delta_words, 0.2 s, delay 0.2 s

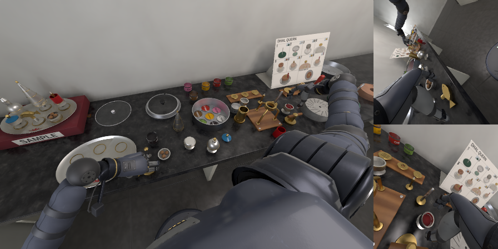R 592 523 570, 0 100 0, -6 0 100, 64, tips 15 7 124, 24 86 125, 6 87 125, -10 40 66, -21 39 59. L -174 550 201, -3 94 34, -98 4 -21, 92, tips 15 7 124, 23 -100 125, 6 -100 125, -10 -40 66, -22 -39 60. Base. Head -34 52. Camera 605, 0 79 62, 100 0 0

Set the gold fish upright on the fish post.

R right 0 tipaway 0 open 1t500500500i500500500m500500500r500500500l499500500 L left 1 down 10 away 2 ccw 1t500500500i500500500m500499500r500500500l500500500 B500500500
